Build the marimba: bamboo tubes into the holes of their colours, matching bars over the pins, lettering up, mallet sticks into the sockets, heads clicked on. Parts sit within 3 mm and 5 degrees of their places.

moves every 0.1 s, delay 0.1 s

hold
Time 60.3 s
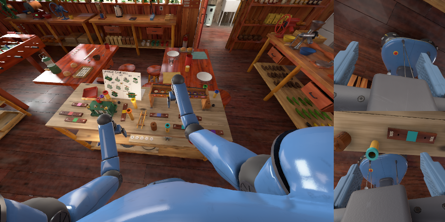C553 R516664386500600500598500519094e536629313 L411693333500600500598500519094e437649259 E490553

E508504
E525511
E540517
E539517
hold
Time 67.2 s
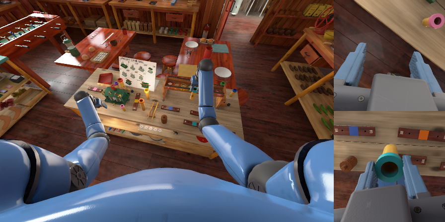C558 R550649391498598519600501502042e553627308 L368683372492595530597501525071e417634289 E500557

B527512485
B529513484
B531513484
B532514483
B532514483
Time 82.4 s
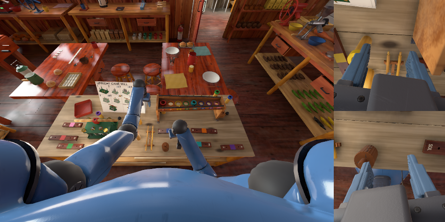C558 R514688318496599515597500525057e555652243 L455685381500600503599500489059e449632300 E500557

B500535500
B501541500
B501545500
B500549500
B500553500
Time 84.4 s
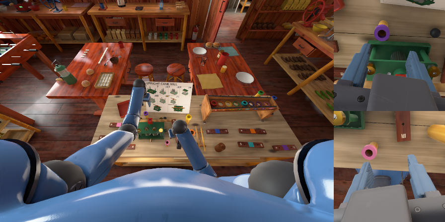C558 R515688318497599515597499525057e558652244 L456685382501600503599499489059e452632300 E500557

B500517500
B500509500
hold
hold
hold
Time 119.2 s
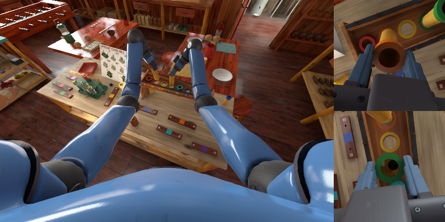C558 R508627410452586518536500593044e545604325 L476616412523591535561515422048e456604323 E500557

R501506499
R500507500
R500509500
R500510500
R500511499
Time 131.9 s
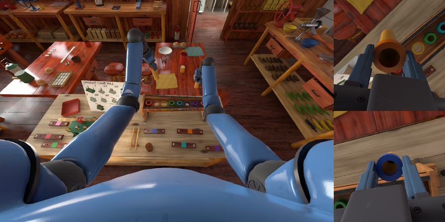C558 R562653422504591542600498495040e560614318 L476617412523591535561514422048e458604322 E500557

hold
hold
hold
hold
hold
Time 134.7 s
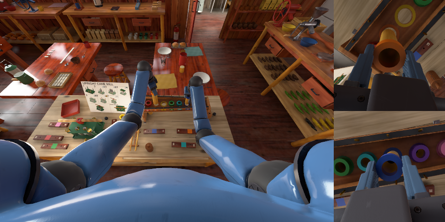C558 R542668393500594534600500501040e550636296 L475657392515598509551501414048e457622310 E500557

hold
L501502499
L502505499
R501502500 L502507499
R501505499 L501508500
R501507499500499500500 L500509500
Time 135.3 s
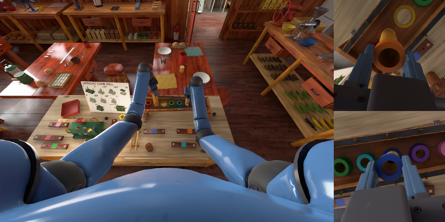C558 R542669393500594534600500501040e550636296 L476659391515598509551501414048e457623310 E500557

R501508500 L500509499
R500509500 L500513499
R500510499 L500517500
R500512499 L500525500
R500515500 L499533500
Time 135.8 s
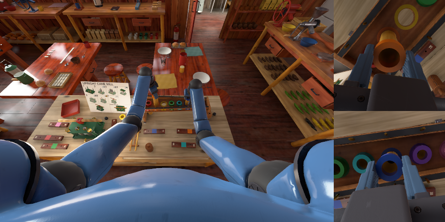C558 R542674393500594534600500502040e550637295 L476667392515598509551500414048e457624308 E500557

R500521500 L500538499
R500526500 L500538499
R500527499 L500534500
R500524499 L500528500500499500500
R500517499 L500519500
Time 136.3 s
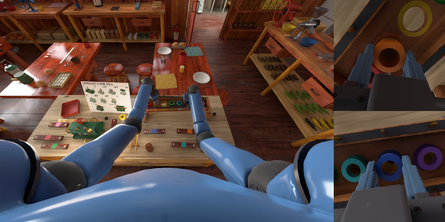C558 R542687392500594534600500502040e551638293 L476687391515599509551500414048e457626307 E500557

R500510500501500501510 L500512500500500500510
R500504500500500501509 L500505499500500500509
R500501499500500500500
hold
hold
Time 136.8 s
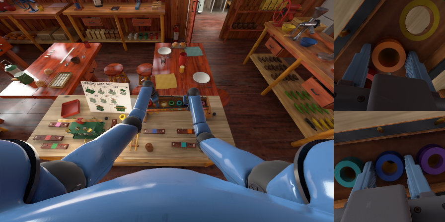C558 R542691393499594535600500502050e551638293 L476692391515599509552500414058e457625307 E500557

hold
R500498500 L500498500
R500489500 L500490500
R500479499500501500512 L499480500500500500511
R504470495500503500500 L494473501500498500500
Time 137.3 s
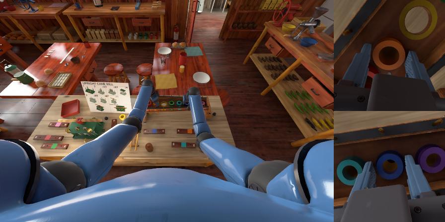C558 R542688392499594535600500502049e551638293 L476689391515599509552500414057e457625307 E500557

R509466490499506501500 L486470502500495500500
R516470483499510502500 L474475501501490500500
R522479476498514502500 L464483498501485500500
R526492470497516502500 L457491494500483499500
R527503466497517503500 L454496491500482499500
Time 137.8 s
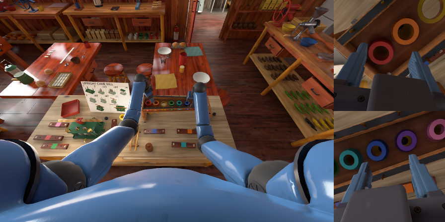C558 R550673384503594533599503484061e553641289 L463677391513598513566501425068e452628305 E500557

R527512465497518504500 L454501487500482500500
R526516464497518504500 L455504485500482500500
R525519464497517503500 L456507482499482500500
R524521465497517503500 L457510480499482500500
R523522466497517503500 L458512479500482501500
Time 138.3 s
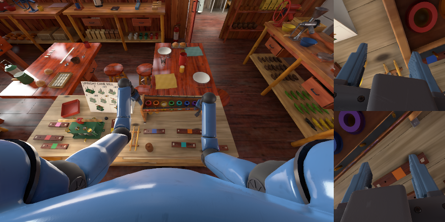C558 R565681365506596526588508452061e557647275 L438678383509598516588500452068e443635296 E500557

R523522466496517503500 L458515479500482501500
R523522466496518503500 L459517478499483500500
R523521467497518503500 L460518478499483500500
R522522468497517504500 L461520478500483500500
R522522467496517504500 L464521479500483500500
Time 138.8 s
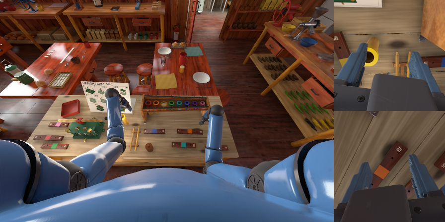C558 R578693347507598518566509426061e558651260 L416688371503598517599500484068e436641285 E500557

R522522467496517503500 L472518484500487501500
R522522468496517503500 L481514489500492501500
R521522468496517503500 L491508494500496500500
R521522468496517503500
R521523468496517502500 L500500501
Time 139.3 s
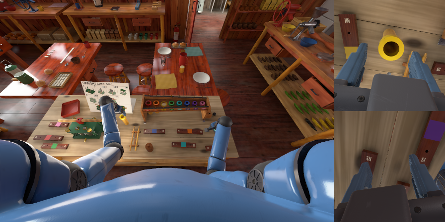C558 R590706329504600509538506408061e558652251 L405695364500598518600500501068e434644279 E500557

R520523469497517502500
R519524470497517503500
R518523472496516503500
R514520477497512502500
R510516484498509501500
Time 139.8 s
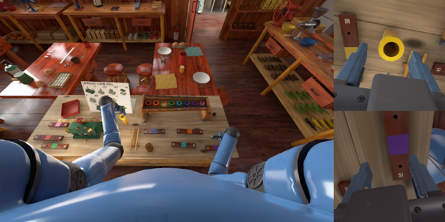C558 R601719313500600501508501400061e556652246 L405695364500598518600500501068e434643279 E500557

R505509492
hold
hold
hold
hold
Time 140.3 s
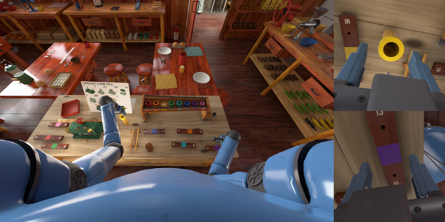C558 R603722310500600500502500400061e556652246 L405695364500598518600500501068e434643279 E500557

R501510500500499500500 L502508499
R501520499500498500494 L504516498499500500494
R501523499500498500500 L503519498
R501520500500498500492 L502517500500500501492
R500515500 L501513500
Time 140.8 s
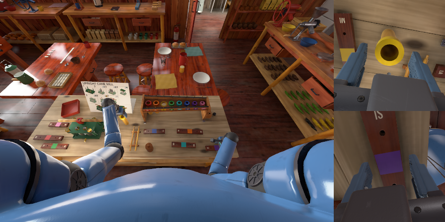C558 R603730310500600500504500400060e557652247 L406702364500599517600500501068e434644279 E500557

R499510500 L500509500
hold
R500501499
R500500499500500500460 L500500500500500500460
R500500500500500500460 L500500500500500500460
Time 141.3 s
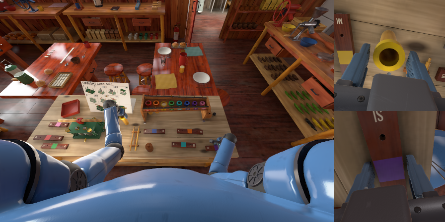C558 R603734310500600500505500400046e558652248 L406705364499599517600501501053e435644279 E500557

R500499500500500500460 L500500500500500500460
R500499500500500500490 L500500500500500500490
R500498500500500500490 L500498500500500500490
R500490500500500500490 L500490500500500500490
R500480502500499500500 L501480501
R498473509502494498500 L506469504501502500500
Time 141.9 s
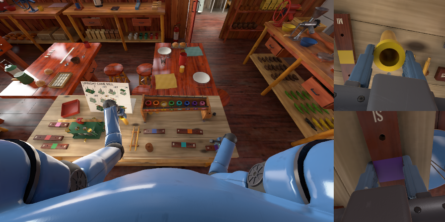C558 R603732310500600500505500400041e557652248 L406703364499599517600501501047e434644279 E500557

R497469517504489497500 L513461507501504501500
R495471523505486497500 L519458510501506501500
R494476526505484496500 L522458513502508501500
R494479527505483496500 L524460515502508501500
R493479527505484496500 L526461515502508501500
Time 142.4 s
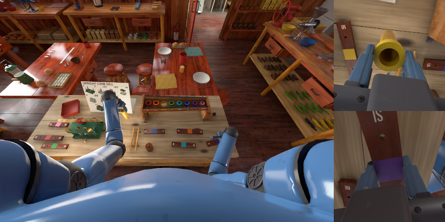C558 R601718320505600507526506404041e557652247 L413683369499598520600502492047e436643282 E500557

R491479527505484496500 L527461515502509502500
R490478526505483495500 L528462514502509502500
R489476526505484495500 L529462514502509501500
R488475526505484496500 L531463514502509501500
R487475526505484496500 L534468515502510501500
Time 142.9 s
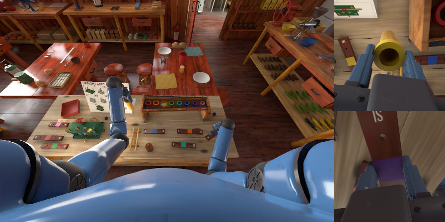C558 R595706334509598519555510417041e558652250 L428662377499597524597506476047e440638291 E500557

R486474526505483495500 L537472515501510500500
R485473526504483495500 L541479514500511500500
R484472526504484495500 L545487513500511500500
R483473526503484496500 L548494510499511499500
R481474526503483496500 L549498508498511499500
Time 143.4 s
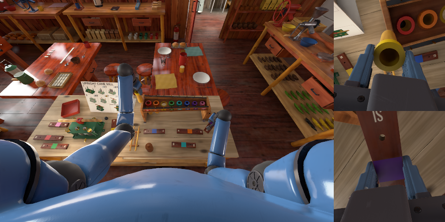C558 R587691348511595530579510440041e559651256 L450649385503597525590508458047e448631301 E500557

R479476527501483496500 L549501507497511499500
R477478528499483497500 L549503507497511499500
R477479529497483498500 L548506507497511499500
R477481529495484498500 L547509506497511499500
R477482529492485499500 L542514505497510499500
